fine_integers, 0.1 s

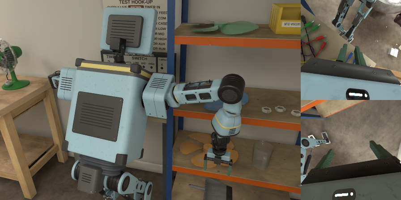R 103 -545 713, 0 -1 -100, 0 -100 1, 110. L 341 271 927, -56 -36 -74, -54 84 0, 24. Base. Camera -915 -597 1611, 83 34 -44, 37 -93 -3
10347,-54531,71309,31297,77,-66,11000,34135,27142,92691,6795,-23298,2564,2367,0,0,0

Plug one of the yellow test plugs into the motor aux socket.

10352,-54537,71300,31303,77,-59,11000,33904,25416,91891,2459,-23985,787,2367,5,2,-2
